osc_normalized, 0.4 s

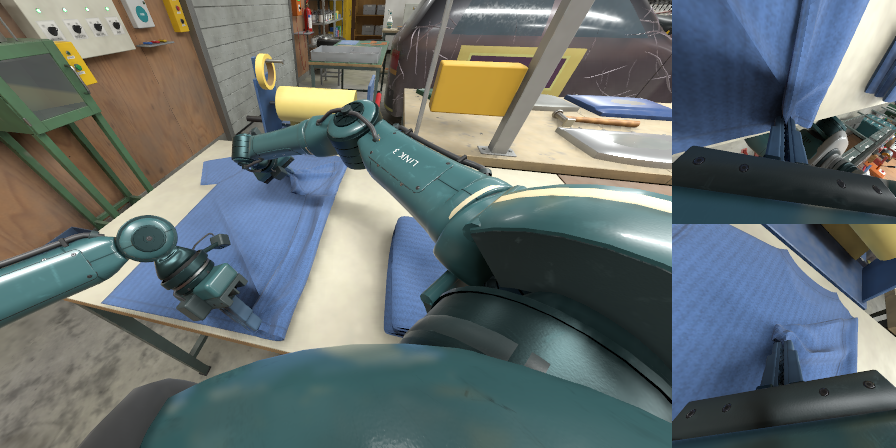R 688 -319 852, 35 -63 -69, -26 -77 58, 3. L 311 -29 843, -51 -28 -81, -63 -52 57, 3. Base. Head -38 45. Camera 94 -50 1247, 56 -43 -71, -61 -79 0

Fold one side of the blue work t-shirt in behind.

[0.034, 0.013, -0.001, 0.000, 0.000, 0.000, 0.90, 0.012, 0.014, 0.000, 0.000, 0.000, 0.000, 0.91, 0.000, 0.000, 0.000, 0.000, 0.000]
